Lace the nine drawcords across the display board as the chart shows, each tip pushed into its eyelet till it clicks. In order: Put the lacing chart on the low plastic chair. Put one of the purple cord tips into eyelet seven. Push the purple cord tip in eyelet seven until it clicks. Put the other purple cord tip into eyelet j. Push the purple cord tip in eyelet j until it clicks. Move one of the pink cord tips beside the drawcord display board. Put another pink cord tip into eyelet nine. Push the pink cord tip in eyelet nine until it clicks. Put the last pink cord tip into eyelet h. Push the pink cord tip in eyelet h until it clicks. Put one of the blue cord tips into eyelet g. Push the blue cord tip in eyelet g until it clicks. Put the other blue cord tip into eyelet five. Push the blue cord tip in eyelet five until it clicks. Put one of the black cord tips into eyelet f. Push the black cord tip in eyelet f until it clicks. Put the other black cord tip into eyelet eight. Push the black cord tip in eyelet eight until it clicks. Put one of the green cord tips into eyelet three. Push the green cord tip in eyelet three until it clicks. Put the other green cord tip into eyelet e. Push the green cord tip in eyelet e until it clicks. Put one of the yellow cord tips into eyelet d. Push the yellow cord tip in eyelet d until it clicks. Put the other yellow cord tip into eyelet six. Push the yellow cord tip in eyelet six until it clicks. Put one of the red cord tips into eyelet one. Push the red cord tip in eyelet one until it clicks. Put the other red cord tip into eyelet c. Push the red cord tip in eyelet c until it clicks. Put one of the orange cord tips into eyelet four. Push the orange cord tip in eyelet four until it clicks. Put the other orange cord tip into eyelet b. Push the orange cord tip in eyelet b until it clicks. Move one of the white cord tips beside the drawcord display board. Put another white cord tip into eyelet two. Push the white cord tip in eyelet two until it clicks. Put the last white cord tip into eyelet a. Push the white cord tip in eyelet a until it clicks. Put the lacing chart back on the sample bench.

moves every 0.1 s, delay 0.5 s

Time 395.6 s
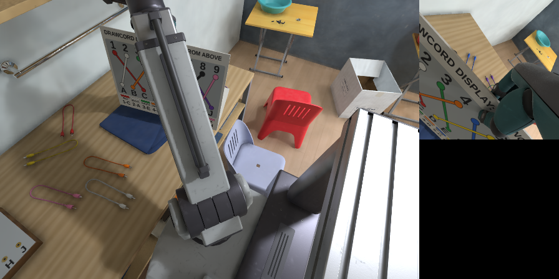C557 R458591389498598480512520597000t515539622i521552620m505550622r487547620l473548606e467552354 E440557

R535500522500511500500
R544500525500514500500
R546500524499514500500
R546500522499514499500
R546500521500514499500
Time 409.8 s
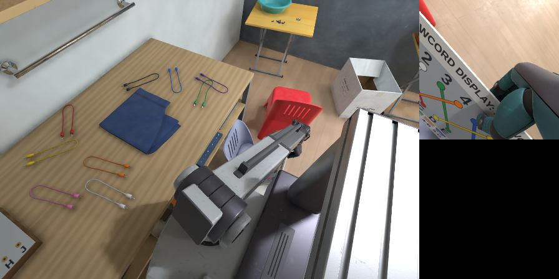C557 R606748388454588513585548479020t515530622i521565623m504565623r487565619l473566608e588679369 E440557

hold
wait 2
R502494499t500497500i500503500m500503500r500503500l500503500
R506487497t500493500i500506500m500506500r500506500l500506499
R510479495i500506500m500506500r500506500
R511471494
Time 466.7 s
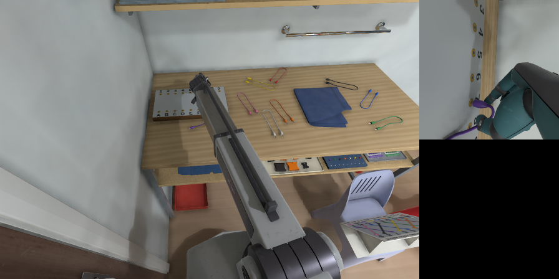C553 R489676477553572545435500576004t515531622i515564622m507536587r491532578l482532570e490634411 E495553

Rt500504500
Rt500505500
Rt500505500i500502500
Rt500502499
Rt500505498i500497500m500499497r500499497l501500499
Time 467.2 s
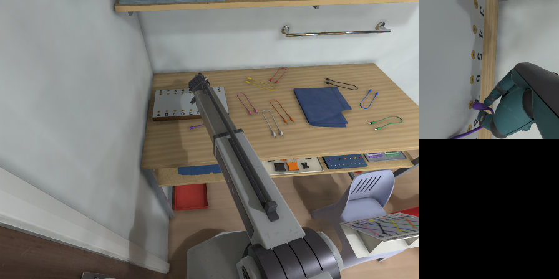C553 R488676477553572545435500576000t515538622i516565623m507536587r491532578l482532570e490634411 E495553

Rt500503499i500501500m500499499r500500499l500501500
Rt500504500i500498500
Ri500496500
Ri500494499
Rl501500501
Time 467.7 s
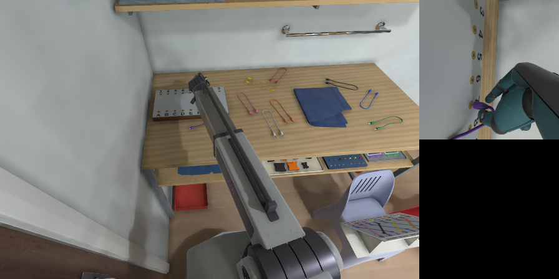C553 R488676477553572545435500576000t515540622i515569623m506537587r491531578l482532570e490634411 E495553

Ri500497500
Ri500501500
hold
Ri500498500
Ri501496499
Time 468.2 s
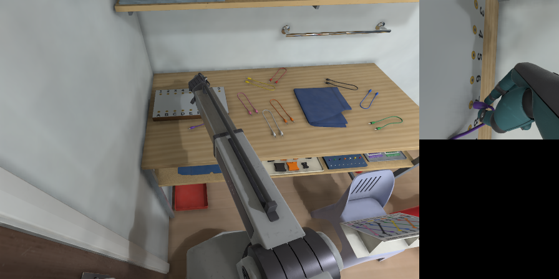C553 R488676477553572545435500576000t516540623i516563622m506537587r491532578l481533570e490634411 E495553

Ri501495499
Rt499504498i500499500
Rt501513494i501492498m500498497r500499498l501500499
Rt501519491i502486496m500498496r500499496l501499496
Rt502520491i503484495m500498496l502499496
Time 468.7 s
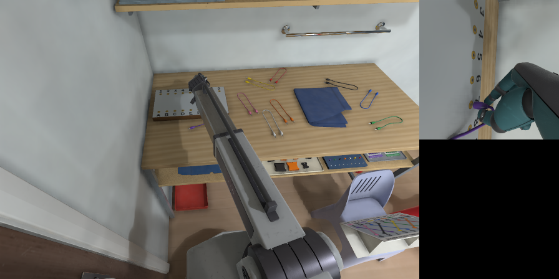C553 R488676477553572545435500576000t516540623i516562622m506537587r491532578l482532570e490634411 E495553

Ri502484495m500498496r500499496l502499496
R502500500m500498496r500499496l502500496
Rt501514494i502489497m500498496r500499496l501499496
R502500500m500498496r500499496l501499496
R501501500m500498496r500499496l500499496
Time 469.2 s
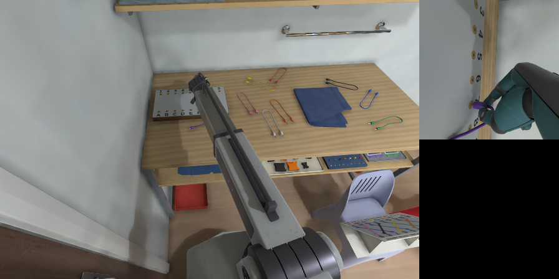C553 R488676477553572545435500576000t516542622i516560622m506537586r492531575l482532567e490634411 E495553

Rm501498496r500499496
R501502500t501515493i502487496m501498496r500499496l500500498
R501503500t501518491i502483495m501499496r500499496l500501498
R502504500t502521490i503480494r500500496
Rt503523488i504477492m500499496r500500496l500501498
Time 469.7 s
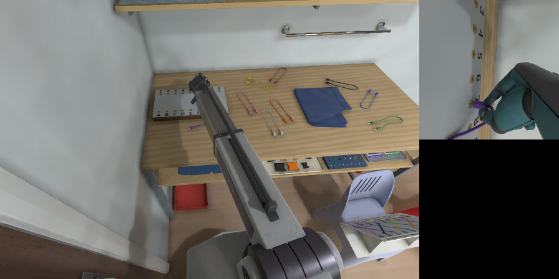C553 R489676477553572545435500576000t516542622i516560622m506536583r492529571l484530561e490634411 E495553

R501505500t504527486i505474490m500499496
R501506500t504529484i505471488r500500497l501500500
R502507500m500499496
R502508500m500499496
R502509500
